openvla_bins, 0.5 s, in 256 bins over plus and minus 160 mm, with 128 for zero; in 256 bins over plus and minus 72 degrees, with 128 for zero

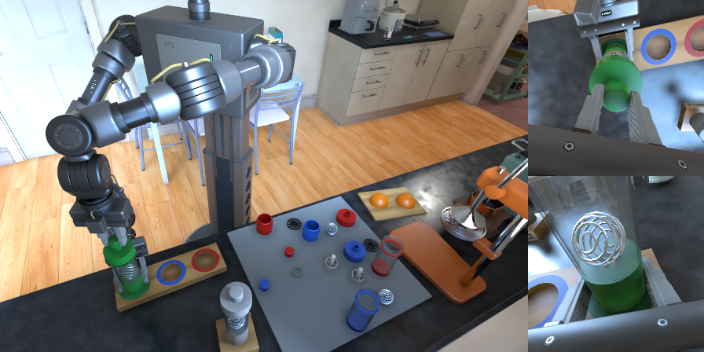R -366 300 847, 38 83 -40, -90 24 -36, 56. L -356 152 723, -5 76 65, 100 2 6, 28. Base. Camera 835, 5 -76 -65

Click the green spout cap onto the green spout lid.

128 128 128 128 128 128 106 128 132 131 128 128 128 46 128 128 128
